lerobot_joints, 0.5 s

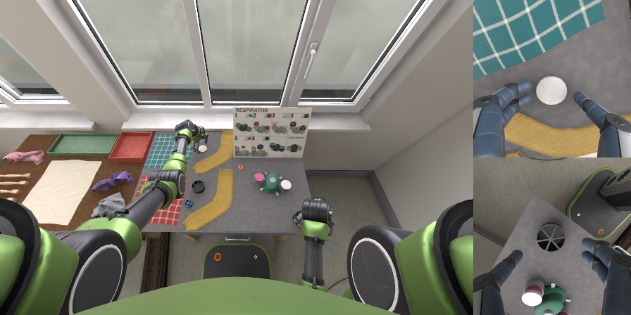R joints 12 -33 134 -25 -69 -140, 296 -310 852, 0 0 -100, -64 77 0, 92, tips 0 -55 145, 12 54 146, -12 54 147. L joints 3 36 45 28 -50 134, 727 217 789, 0 0 -100, 86 -51 0, 64, tips 0 41 145, 12 -40 147, -12 -40 147. Torso joints 641. Base. Head 0 57. Camera 103 0 1633, 54 0 -84, 0 -100 0
{"right_j1.pos": 11.9, "right_j2.pos": -32.9, "right_j3.pos": 133.9, "right_j4.pos": -24.9, "right_j5.pos": -69.3, "right_j6.pos": -139.6, "right_grip.pos": 73, "right_thumb_x.pos": 0.0, "right_thumb_y.pos": -54.9, "right_thumb_z.pos": 145.4, "right_index_x.pos": 11.5, "right_index_y.pos": 53.6, "right_index_z.pos": 146.4, "right_middle_x.pos": -11.5, "right_middle_y.pos": 53.9, "right_middle_z.pos": 146.8, "left_j1.pos": 3.1, "left_j2.pos": 36.1, "left_j3.pos": 45.2, "left_j4.pos": 27.7, "left_j5.pos": -49.7, "left_j6.pos": 134.0, "left_grip.pos": 51, "left_thumb_x.pos": 0.0, "left_thumb_y.pos": 41.4, "left_thumb_z.pos": 145.2, "left_index_x.pos": 11.5, "left_index_y.pos": -40.0, "left_index_z.pos": 146.6, "left_middle_x.pos": -11.5, "left_middle_y.pos": -40.0, "left_middle_z.pos": 146.6, "t1.pos": 641.0, "forward.pos": 0.0, "left.pos": 0.0, "turn_left.pos": 0.0, "pan.pos": 0.1, "tilt.pos": 57.2}

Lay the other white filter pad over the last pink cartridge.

{"right_j1.pos": 11.9, "right_j2.pos": -32.9, "right_j3.pos": 133.9, "right_j4.pos": -24.9, "right_j5.pos": -69.3, "right_j6.pos": -139.6, "right_grip.pos": 73, "right_thumb_x.pos": 0.0, "right_thumb_y.pos": -55.2, "right_thumb_z.pos": 145.4, "right_index_x.pos": 11.5, "right_index_y.pos": 54.0, "right_index_z.pos": 146.4, "right_middle_x.pos": -11.5, "right_middle_y.pos": 54.3, "right_middle_z.pos": 146.8, "left_j1.pos": 3.0, "left_j2.pos": 36.4, "left_j3.pos": 43.9, "left_j4.pos": 28.1, "left_j5.pos": -48.7, "left_j6.pos": 133.4, "left_grip.pos": 52, "left_thumb_x.pos": 0.0, "left_thumb_y.pos": 42.2, "left_thumb_z.pos": 145.2, "left_index_x.pos": 11.5, "left_index_y.pos": -40.7, "left_index_z.pos": 146.6, "left_middle_x.pos": -11.5, "left_middle_y.pos": -40.7, "left_middle_z.pos": 146.6, "t1.pos": 641.0, "forward.pos": 0.2, "left.pos": 0.0, "turn_left.pos": 0.0, "pan.pos": 0.1, "tilt.pos": 57.2}
